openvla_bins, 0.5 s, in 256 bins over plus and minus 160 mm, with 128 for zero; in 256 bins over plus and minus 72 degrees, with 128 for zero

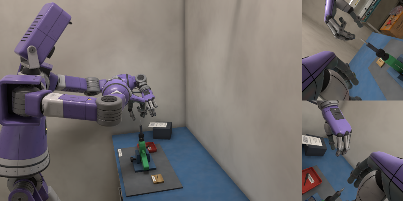R -64 78 1420, 11 93 35, 81 -29 52, 35, tips 15 22 124, 24 71 125, 6 72 126, -10 40 64. L 10 73 1580, 39 92 3, -6 -1 100, 23, tips 15 -28 124, 23 -66 126, 7 -66 125, -10 -40 66. Base. Camera 771, -4 -95 -29

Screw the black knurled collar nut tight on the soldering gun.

113 124 86 144 134 107 93 128 128 128 128 129 128 128 128 128 128 128 128 128 128 128 128 128 128 60 128 128 128 128 128 128 128 128 128 128 128 128 128 128 128
